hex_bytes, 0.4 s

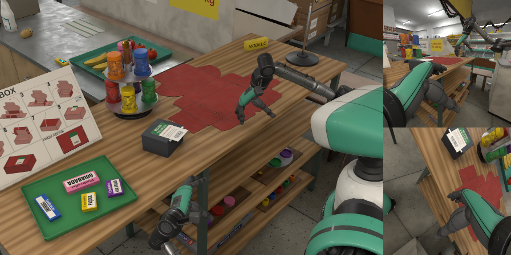R 226 799 1187, 44 90 2, -85 41 32, 96, tips 15 -12 123, 21 106 124, 4 106 125, -13 107 122, -28 104 102. L 37 866 856, 66 57 48, 18 50 -85, 96, tips 15 12 123, 21 -106 124, 4 -106 125, -13 -107 122, -28 -104 102. Base. Camera 1820, 0 58 82, 100 1 0

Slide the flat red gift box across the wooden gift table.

8048007FE80080080000080080080080080080080080080080080080080080080080080080080080080000080080080080080080080080080080080080080080080079757271A
